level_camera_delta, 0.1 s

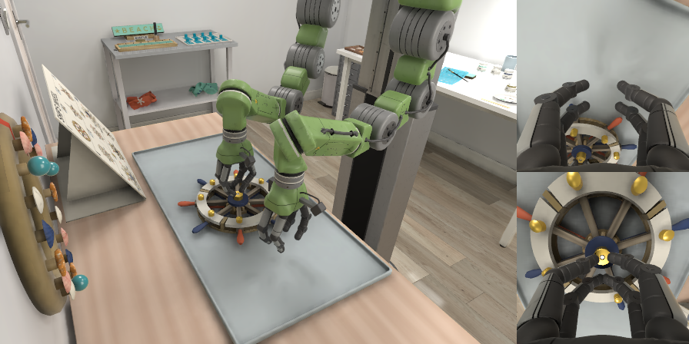R -49 570 816, -1 100 -1, -84 -1 -54, 11, tips 16 -12 145, 18 14 145, -18 4 145, -18 -5 145. L 71 558 611, 0 100 0, -71 0 -70, 40, tips 19 28 147, 18 -28 147, -18 -28 146, -18 28 146. Base. Camera 630, 1 54 84, 100 -3 0

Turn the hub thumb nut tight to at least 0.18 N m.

R503503502502520500489t502530480i500456467m500457463r500542464 L500500500500500500501t499500500i500500500m500500500r500500501 B500500500
